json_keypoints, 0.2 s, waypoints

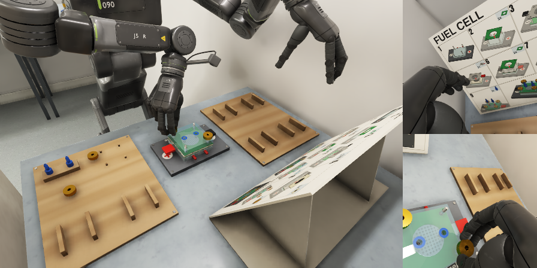R 448 -34 62, 0 1 -100, 62 -78 -1, 17, tips 15 30 124, 24 61 125, 6 62 125, -10 42 56, -22 42 51. L 619 225 235, 0 -1 -100, -94 -33 0, 96, tips 15 12 123, 21 -106 124, 4 -106 125, -13 -107 122, -28 -105 102. Base. Camera 889 -249 446, -63 45 -64, 56 83 3
{"right": {"points": [447.7, -34.8, 181.5, 436.7, -19.1, 61.6, 459.5, -48.0, 61.4], "thumb": [15.0, 29.7, 124.0], "index": [24.4, 61.3, 125.0], "middle": [5.8, 61.7, 125.4], "ring": [-10.0, 41.9, 56.2], "little": [-21.9, 41.9, 51.0]}, "left": {"points": [618.9, 225.6, 354.6, 564.0, 205.5, 234.8, 673.3, 244.3, 234.4], "thumb": [15.1, 12.0, 123.1], "index": [21.4, -106.0, 124.1], "middle": [3.9, -106.1, 124.9], "ring": [-13.1, -107.1, 121.6], "little": [-28.0, -104.5, 102.1]}, "base": [0.0, 0.0, 0.000]}

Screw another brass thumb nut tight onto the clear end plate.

{"right": {"points": [447.2, -34.5, 181.5, 434.1, -22.1, 61.6, 460.4, -44.8, 61.4], "index": [24.4, 61.4, 125.1], "ring": [-10.1, 42.1, 56.1], "little": [-21.5, 42.0, 50.9]}, "left": {"points": [618.5, 225.7, 354.7, 563.6, 205.7, 234.9, 672.9, 244.6, 234.5], "thumb": [15.2, 11.7, 123.2], "index": [21.3, -106.0, 124.3], "ring": [-13.0, -106.2, 121.5], "little": [-28.2, -104.9, 102.1]}}
